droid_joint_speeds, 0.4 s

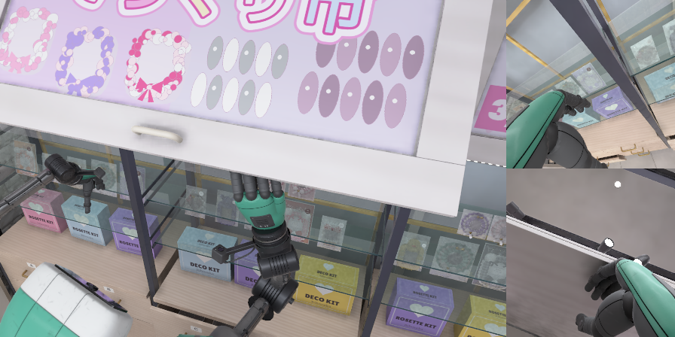R joints 86 29 18 125 51 -39 -13, 155 -303 609, 66 18 72, -75 16 64, 32, tips 15 22 124, 21 72 125, 4 65 124, -13 73 122, -28 75 109. L joints 120 45 -100 83 87 -75 38, 584 218 113, 0 0 -100, -100 0 0, 96, tips 15 12 123, 21 -106 124, 4 -106 125, -13 -107 122, -28 -104 102. Torso joints 451. Camera -388 -349 965, 81 4 -59, 6 -100 1

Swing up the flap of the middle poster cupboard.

[0.21, 0.02, -0.06, 0.00, -0.10, -0.15, 0.14, 0.60, 0.000, 0.000, 0.000, 0.000, 0.000, 0.000, -0.001, 0.012, 0.000, 0.000, 0.000, 0.000, 0.000, 0.000, 0.000, 0.00, 0.00, 0.00, 0.00, 0.00, 0.00, 0.00, 0.00, 0.000, 0.000, 0.000, 0.000, 0.000, 0.000, 0.000, 0.000, 0.000, 0.000, 0.000, 0.000, 0.000, 0.000, 0.000, 0.001]
